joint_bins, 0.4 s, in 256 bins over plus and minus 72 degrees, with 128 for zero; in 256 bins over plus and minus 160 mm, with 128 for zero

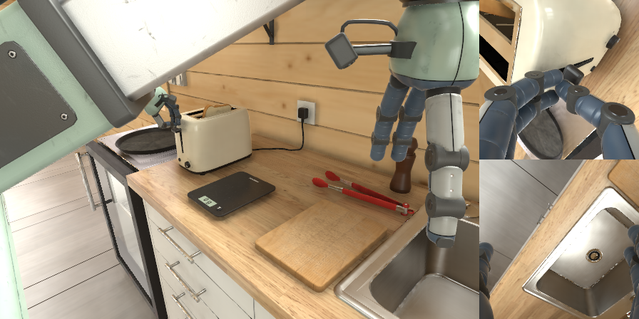R joints 34 115 152 0 -115 -74, 479 -458 314, 0 0 -100, 77 64 0, 126, tips 0 -75 146, 12 74 147, -12 74 147. L joints 12 98 31 -7 -61 11, 627 317 185, 57 23 -79, -73 -29 -61, 0, tips 0 5 146, 12 -5 147, -12 -7 146. Torso joints 715. Camera 200 -555 451, 57 72 -40, 77 -64 -6

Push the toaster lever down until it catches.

128 128 128 128 128 128 255 128 128 128 128 128 128 128 128 128 128 121 126 127 135 129 0 128 128 128 128 128 128 128 128 128 128
